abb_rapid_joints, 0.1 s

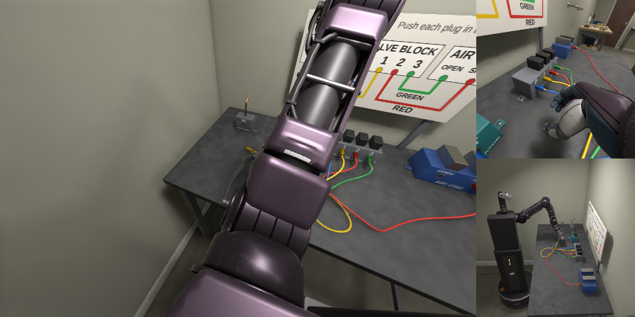R joints 15 132 -100 119 -119 41 29, -47 -600 102, 8 -52 -85, -99 2 -10, 29, tips 13 18 104, 20 60 105, 5 60 105, -9 34 56, -18 32 50. Torso joints 663. Base. Head -71 48. Camera 74 -78 533, 22 -63 -74, -95 -32 0
MoveAbsJ [14.8,132.5,-100.3,118.7,-119.0,40.8,29.1], vmax, fine, tool0;
g_MoveTo 29.1;
Set_thumb [12.7,18.4,104.4];
Set_index [19.6,60.1,105.1];
Set_middle [5.1,60.0,104.8];
Set_ring [-8.6,34.0,55.6];
Set_little [-18.0,32.5,50.2];
Set_torso [662.8];
Set_base [0.0,0.0,0.0];
Set_head [-71.1,47.8];

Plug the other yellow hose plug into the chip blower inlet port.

MoveAbsJ [14.9,132.6,-100.2,119.2,-120.6,40.5,28.7], vmax, fine, tool0;
g_MoveTo 28.9;
Set_thumb [12.9,18.5,104.5];
Set_index [19.6,60.8,105.4];
Set_middle [5.1,60.8,104.9];
Set_ring [-8.6,34.1,55.8];
Set_little [-17.2,32.4,50.1];
Set_base [0.1,-0.1,0.0];
